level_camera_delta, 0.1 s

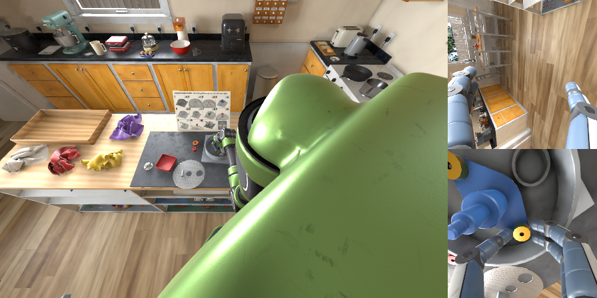R -32 851 560, 1 100 -2, 76 -2 -65, 26, tips 0 -22 145, 12 21 146, -12 22 147. L -545 656 -179, -82 57 9, 57 82 -6, 126, tips 0 75 145, 12 -74 147, -12 -74 147. Base. Head -54 56. Camera 922, 0 83 56, 100 0 0

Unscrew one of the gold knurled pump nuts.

R498499502503539501501t500500500i500500500m500500500 L500500500 B500500500
